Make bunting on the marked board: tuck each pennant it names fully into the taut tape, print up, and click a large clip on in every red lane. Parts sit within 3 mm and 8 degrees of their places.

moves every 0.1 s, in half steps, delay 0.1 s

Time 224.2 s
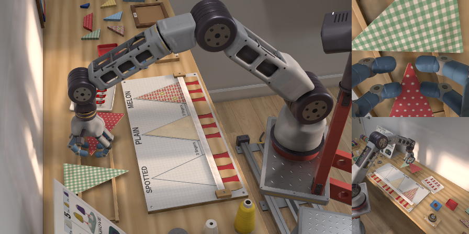C541 R438750495499600499401499510021t518477629i518514628m482519630r482481630e524652513

R544502481500532500500
R553500477499546502500
R558504477497556501500
R557504478498560499500
R555502478498560499500
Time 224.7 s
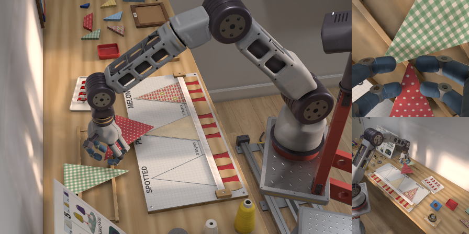C541 R451751490498600498412499547021t518477629i518514628m482519630r482481630e532644511

R553502477498560499500
R552502478499560502500
R555504478499560502500
R558504477500560500500
R558508477498556499500
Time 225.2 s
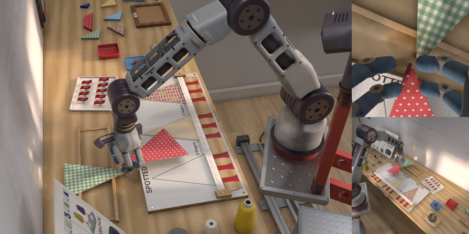C541 R465752484496600499450499587021t518477629i518514628m482519630r482481630e541637509

R554510479499548502500
R545516484499532502500
R536524490498518504500
R526530497497508505500
R519530498499502506500
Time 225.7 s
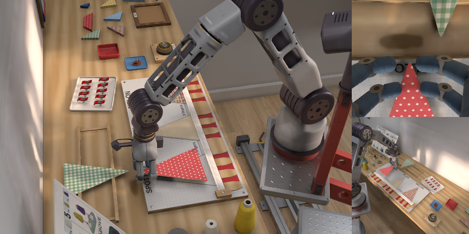C541 R478757480493600498480500598021t518477629i518514628m482519630r482481630e549633507

R511528501500500504500
R508520502498498504500
R504512502
hold
hold
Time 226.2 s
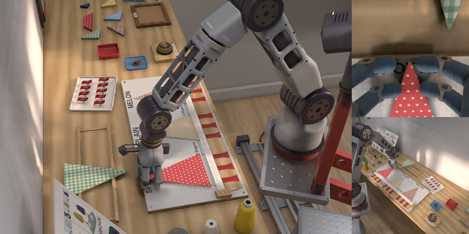C541 R480762480490600498480500598021t518477629i518514628m482519630r482481630e548633506

hold
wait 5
R502500501
R506500501
R508500502
R508500502
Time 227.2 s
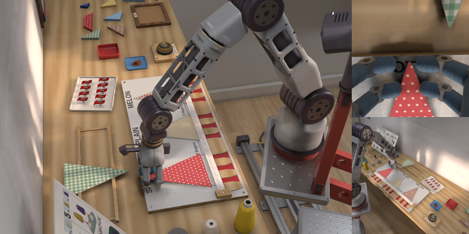C541 R481762480490600498480500598021t518477629i518514628m482519630r482481630e549633507

R510500503
R510500503
R510500503
R510500503
R512500503
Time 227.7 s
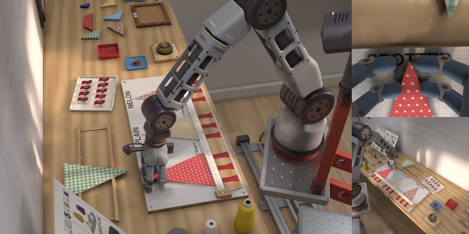C541 R483762481490600498480500598021t518477629i518514628m482519630r482481630e550632507

R510500503
R511500501
R511500501
R512500503
R510500503
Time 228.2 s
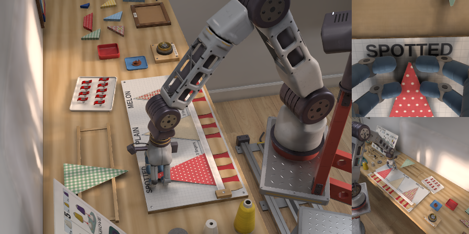C541 R486762481490600498480500598021t518477629i518514628m482519630r482481630e552631507

R510500503
R510500503
R508500502
R506500501
R506500501
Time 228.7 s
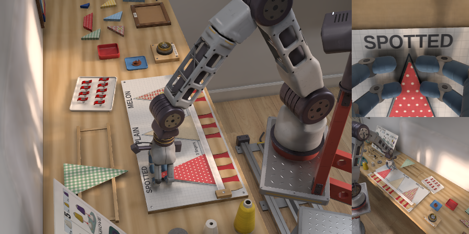C541 R488762482490600498480500598021t518477629i518514628m482519630r482481630e554630508

R506500501
R500500500
hold
hold
hold
hold
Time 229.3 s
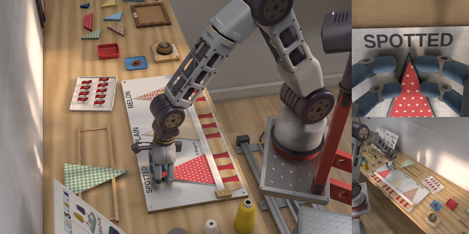C541 R489761482490600498480500598021t518477629i518514628m482519630r482481630e554630508

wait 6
Rt500498500i500505501m500501499r500499499
Rt500494501i500513502m500508500r500492500
Rt500491502i500517502m500512501r500487501
Ri500514501m500512501r500488501
hold
Rt500499500m500503500r500497500
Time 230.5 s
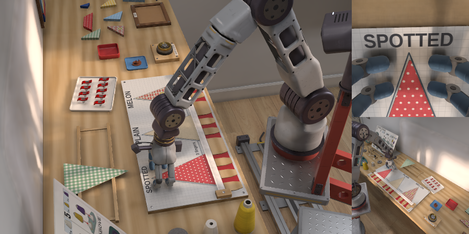C541 R489762482490600498480500598045t518469631i518530630m482530630r482470630e554630508

hold
hold
R490494497
R480484495
R482460496
R494440499
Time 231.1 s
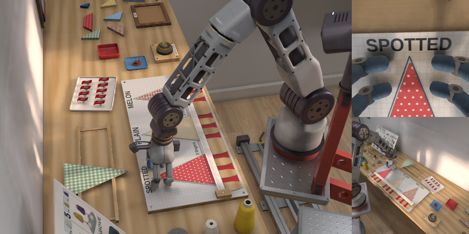C541 R486760482490600498480500598048t518468631i518532630m482532630r482468630e554630508

R498442499
R500462500
R500482500
R500494500
hold
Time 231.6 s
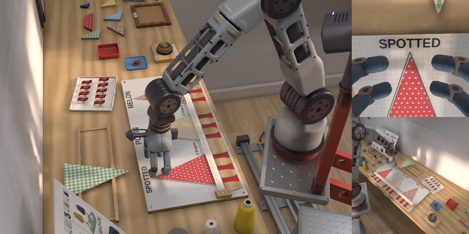C541 R486748481490600498480500598048t518468631i518532630m482532630r482468630e560627511

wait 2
R497500501 B499501499
B498503498
R499500502500498500500 B497506496
B497507495
R498500504500498500500 B496508495
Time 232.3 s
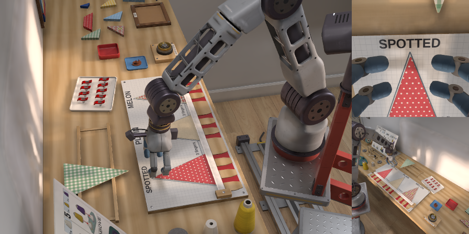C541 R486748481490600498480500598048t518468631i518532630m482532630r482468630e560627510

R497500505500498500500 B495509494
R497500505500496500500 B495511493
R497500505 B495512492
R497500505500496500500 B493513491
R497500505502496501500 B493514490
